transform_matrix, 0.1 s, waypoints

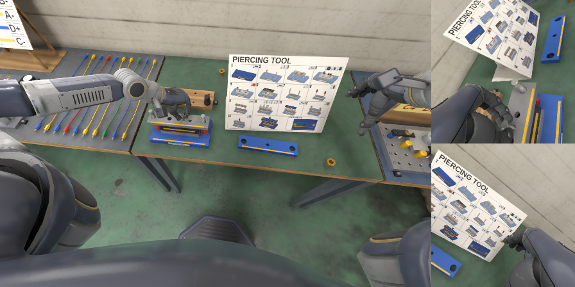R 431 -300 326, 0 0 -100, 100 0 0, 96, tips 15 -12 123, 21 106 124, 4 106 125, -13 107 122, -28 104 102. L 497 191 130, 0 0 -100, -70 71 0, 6, tips 15 -34 124, 24 -55 125, 6 -55 125, -10 -42 56, -22 -42 51. Base. Head 8 62. Camera 97 9 695, 46 7 -88, 14 -99 0
right matrix: 0.000 1.000 -0.003 0.431 1.000 0.000 0.001 -0.300 0.001 -0.003 -1.000 0.326; gripper: 0.096; thumb: 0.015 -0.012 0.123; index: 0.021 0.106 0.124; middle: 0.004 0.106 0.125; ring: -0.013 0.107 0.122; little: -0.028 0.104 0.102
left matrix: -0.712 -0.702 -0.004 0.497 -0.702 0.712 -0.002 0.191 0.004 0.002 -1.000 0.130; gripper: 0.006; thumb: 0.015 -0.034 0.124; index: 0.024 -0.055 0.125; middle: 0.006 -0.055 0.125; ring: -0.010 -0.042 0.056; little: -0.022 -0.042 0.051
base: 0.000 0.000 0.000
head: 0.139 1.081

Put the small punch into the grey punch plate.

right matrix: 0.000 1.000 -0.001 0.431 1.000 0.000 0.001 -0.300 0.001 -0.001 -1.000 0.326
left matrix: -0.712 -0.702 0.005 0.497 -0.702 0.712 -0.001 0.191 -0.003 -0.005 -1.000 0.123; gripper: 0.000; thumb: 0.015 -0.043 0.121; index: 0.023 -0.051 0.124; middle: 0.006 -0.050 0.123; ring: -0.011 -0.042 0.056; little: -0.021 -0.040 0.051
head: 0.137 1.071
